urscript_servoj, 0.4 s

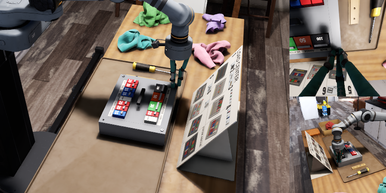R joints -8 9 67 49 -21 74 -58, 721 10 921, 1 -1 -100, -60 80 -1, 16. Torso joints 833. Base. Camera 836 -1157 1837, -15 75 -65, 97 22 3
servoj([-0.1361, 0.1547, 1.1734, 0.8634, -0.3668, 1.2901, -1.0162])
rq_move(224)
set_torso([0.833])
set_base([0.000, 0.000, 0.0000])

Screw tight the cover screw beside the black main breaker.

servoj([0.0003, -0.0229, 1.1700, 0.8711, -0.3644, 1.2890, -1.9493])
